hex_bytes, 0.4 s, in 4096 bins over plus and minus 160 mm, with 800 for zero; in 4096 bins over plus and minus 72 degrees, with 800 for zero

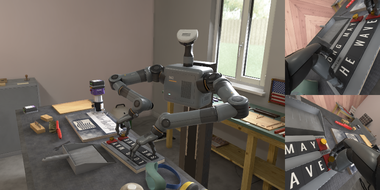R -113 620 1353, 0 100 -1, -96 0 27, 18, tips 16 29 123, 25 64 124, 6 64 124, -14 43 57. L 9 630 1125, -2 100 -1, 99 2 16, 96, tips 17 13 122, 29 -106 123, 6 -107 124, -18 -107 121. Base. Camera 674, 0 27 96, 100 -1 0

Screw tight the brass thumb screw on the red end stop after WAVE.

8008008007F97FB874F6A8097DE80680C81C80380080C8008008008008008008008008008000007FA7E2804800800800800800800800800800800800800
